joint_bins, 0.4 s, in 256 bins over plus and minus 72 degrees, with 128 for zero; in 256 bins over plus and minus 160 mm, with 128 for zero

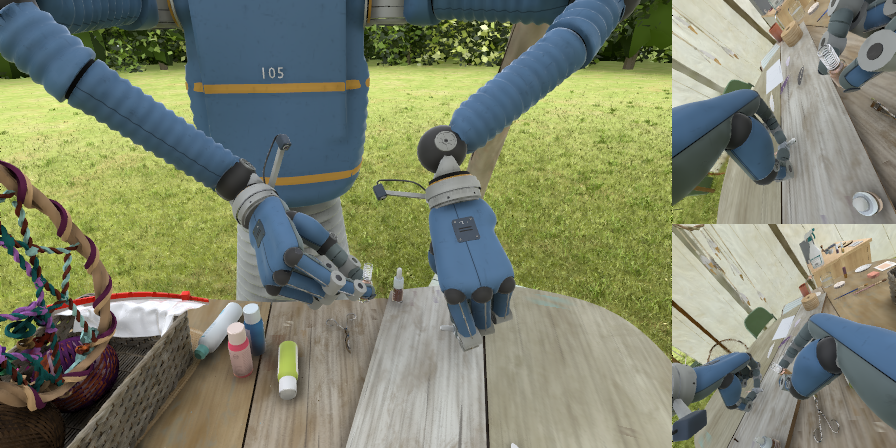R joints 89 10 43 110 -16 58 21, 588 176 127, 13 87 -48, 98 -17 -5, 0, tips 19 60 195, 32 97 200, 11 72 102, -18 68 91. L joints 89 53 53 117 25 62 -92, 616 351 38, 1 21 -98, -100 3 -1, 2, tips 29 -54 175, 33 -91 178, 11 -71 101, -19 -68 90. Torso joints 320. Camera 1086 128 491, -89 2 -46, 3 100 -2

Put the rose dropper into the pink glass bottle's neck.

127 131 130 127 128 120 134 0 128 128 128 128 128 128 128 128 128 128 128 128 131 144 134 133 138 104 128 0 128 128 128 128 128 128 128 128 128 128 128 128 130
